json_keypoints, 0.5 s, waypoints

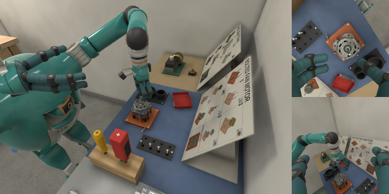R 385 -55 1213, 53 84 -9, 83 -54 -16, 126, tips 0 -75 146, 12 74 147, -12 74 147. L 462 160 966, -1 0 -100, -72 69 1, 55, tips 0 43 143, 12 -30 132, -12 -30 132. Base. Camera 697 -286 1387, -33 68 -66, 92 39 -6
{"right": {"points": [322.1, -155.9, 1223.7, 324.8, -15.4, 1224.3, 446.0, -93.7, 1201.1], "thumb": [0.0, -74.9, 145.6], "index": [11.5, 73.6, 146.7], "middle": [-11.5, 73.6, 146.7]}, "left": {"points": [463.3, 160.5, 1086.1, 434.9, 186.6, 966.3, 489.4, 134.4, 965.8], "thumb": [0.0, 42.7, 143.0], "index": [11.5, -30.1, 131.6], "middle": [-11.5, -29.6, 131.5]}, "base": [0.0, 0.0, 0.000]}

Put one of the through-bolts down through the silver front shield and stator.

{"right": {"points": [322.5, -156.0, 1223.6, 325.1, -15.6, 1224.2, 446.3, -93.8, 1200.9]}, "left": {"points": [514.0, 117.8, 1086.9, 495.5, 132.7, 967.0, 531.7, 103.0, 966.8], "thumb": [0.0, 25.8, 129.4], "index": [11.5, -16.7, 130.4], "middle": [-11.5, -16.7, 130.5]}, "base": [0.0, -0.1, 0.000]}
